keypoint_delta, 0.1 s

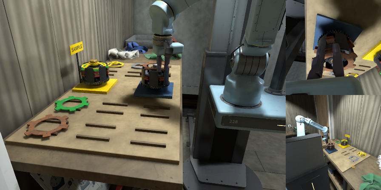R 65 213 726, -3 100 6, -94 0 -35, 18. Base. Camera 343, 0 41 91, 100 0 0

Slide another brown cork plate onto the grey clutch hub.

R499505498484500495517501507 B500500500
